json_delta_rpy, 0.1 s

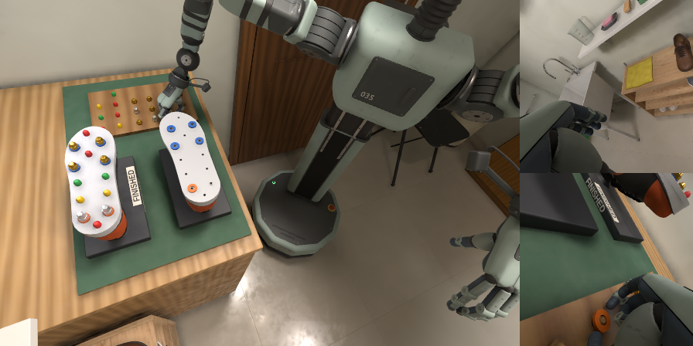R 236 -586 30, 0 0 -100, 94 -33 0, 19, tips 14 17 91, 14 61 92, 6 37 62, -8 34 55. L 545 135 380, 0 0 -100, -100 0 0, 81, tips 13 10 103, 18 -89 104, 3 -89 105, -11 -90 102. Base. Camera 750 -158 737, -53 -8 -84, -38 91 15

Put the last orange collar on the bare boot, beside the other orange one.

{"right": {"grip": 0.15, "thumb": {"thumb_x": 0.5, "thumb_y": 1.5, "thumb_z": 0.0}, "index": {"index_x": 0.5, "index_y": -1.6, "index_z": 0.0}}}
